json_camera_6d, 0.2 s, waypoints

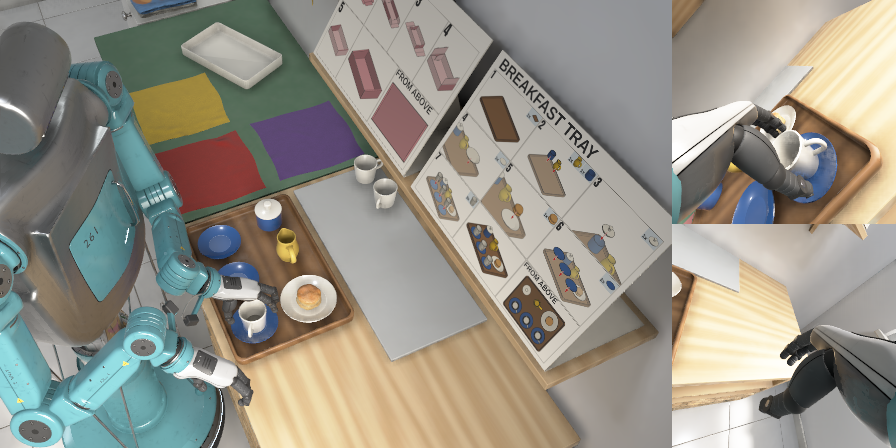R -213 314 1323, 1 64 77, 97 17 -16, 66, tips 15 6 124, 22 87 126, 4 87 126. L -187 198 1563, 15 60 78, -95 30 -5, 84, tips 15 3 124, 21 -96 126, 4 -96 125. Base. Camera 1392, -1 -64 -77
{"right": {"position": [-0.213, 0.314, 1.323], "rotation": [0.236, -0.750, 0.617, 0.972, 0.175, -0.158], "gripper": 0.066, "thumb": [0.015, 0.006, 0.124], "index": [0.022, 0.087, 0.126], "middle": [0.004, 0.087, 0.126]}, "left": {"position": [-0.187, 0.198, 1.563], "rotation": [0.266, 0.739, -0.620, -0.953, 0.299, -0.051], "gripper": 0.084, "thumb": [0.015, 0.003, 0.124], "index": [0.021, -0.096, 0.126], "middle": [0.004, -0.096, 0.125]}, "base": [0.000, 0.000, 0.000]}

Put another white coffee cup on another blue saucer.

{"right": {"position": [-0.213, 0.315, 1.323], "rotation": [0.238, -0.747, 0.621, 0.971, 0.177, -0.160], "gripper": 0.066, "thumb": [0.015, 0.007, 0.124], "index": [0.022, 0.088, 0.125], "middle": [0.004, 0.087, 0.126]}, "left": {"position": [-0.182, 0.178, 1.547], "rotation": [0.257, 0.746, -0.614, -0.955, 0.293, -0.044], "gripper": 0.084, "thumb": [0.016, 0.003, 0.124], "index": [0.021, -0.097, 0.126], "middle": [0.004, -0.097, 0.125]}, "base": [0.000, 0.000, -0.001]}
